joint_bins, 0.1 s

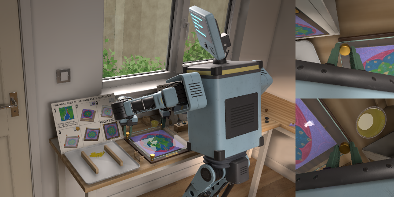R joints 46 -13 -28 69 4 -101 143, 481 -6 47, 1 0 -100, 93 -37 0, 25. L joints 72 44 -82 87 67 -75 -155, 479 276 47, 0 0 -100, -33 -94 0, 26. Torso joints 484. Base. Camera -1055 1233 1051, 75 -54 -38, -55 -83 8

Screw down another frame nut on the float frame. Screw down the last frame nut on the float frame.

133 134 117 126 141 129 98 92 127 127 131 127 127 126 164 92 128 128 128 128
